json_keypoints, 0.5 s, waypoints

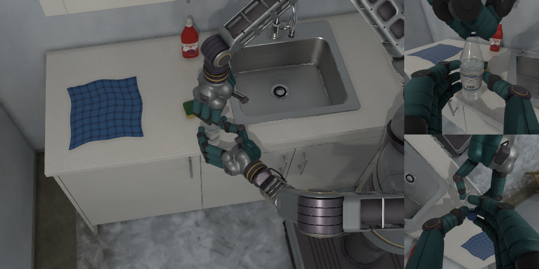R 681 -361 224, 0 0 -100, 66 75 0, 13, tips 0 -21 231, 37 1 230, 0 20 235, -37 15 235. L 687 -359 90, 46 -86 -23, -88 -47 0, 57, tips 0 44 232, 37 -41 235, 0 -42 234, -37 -40 234. Camera 842 529 1666, -6 -49 -87, -99 15 -2
{"right": {"points": [680.7, -361.5, 343.9, 670.2, -373.4, 223.8, 692.1, -348.9, 224.0], "thumb": [0.0, -21.0, 230.9], "index": [36.8, 1.1, 229.9], "middle": [0.0, 20.2, 235.1], "ring": [-36.8, 15.1, 235.1]}, "left": {"points": [632.3, -255.9, 117.4, 653.2, -377.2, 90.1, 721.4, -340.9, 90.0], "thumb": [0.0, 43.8, 231.7], "index": [36.8, -40.5, 234.6], "middle": [0.0, -41.8, 234.4], "ring": [-36.8, -40.1, 234.3]}}

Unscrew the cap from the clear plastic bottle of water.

{"right": {"points": [679.1, -376.2, 345.1, 681.6, -386.0, 225.1, 676.0, -366.8, 225.1], "thumb": [0.0, -0.2, 221.4], "index": [36.9, 0.8, 229.8], "middle": [0.0, 4.3, 229.1], "ring": [-36.9, 0.5, 229.2]}, "left": {"points": [632.5, -255.6, 116.6, 659.8, -373.6, 89.7, 715.1, -344.2, 89.7], "thumb": [0.0, 18.1, 223.9], "index": [36.9, -27.7, 231.7], "middle": [0.0, -28.2, 231.1], "ring": [-36.9, -27.5, 231.6]}}
